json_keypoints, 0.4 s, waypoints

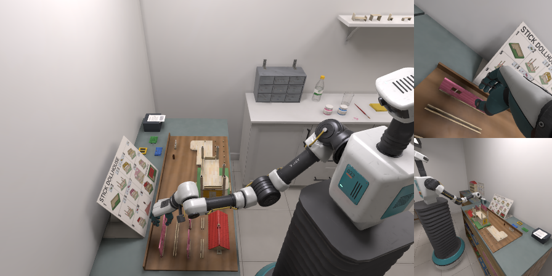R 651 -303 125, 7 -2 -100, 94 -34 7, 24, tips 15 27 124, 21 66 125, 4 66 126, -12 67 122, -28 69 110. Base. Camera 682 363 1119, -25 -73 -63, -94 33 0
{"arm": {"points": [642.8, -300.2, 244.7, 629.9, -295.3, 123.5, 671.2, -310.2, 126.5], "thumb": [14.8, 27.4, 124.2], "index": [21.1, 66.4, 125.3], "middle": [4.2, 66.4, 125.8], "ring": [-12.3, 67.0, 121.8], "little": [-27.7, 68.9, 109.5]}, "base": [0.0, 0.0, 0.000]}

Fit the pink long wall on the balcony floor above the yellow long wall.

{"arm": {"points": [642.9, -300.3, 211.5, 629.9, -295.3, 90.3, 671.6, -310.4, 93.3], "thumb": [14.9, 26.9, 124.3], "index": [21.0, 66.7, 125.3], "ring": [-12.3, 67.1, 121.8], "little": [-27.6, 69.7, 109.5]}}
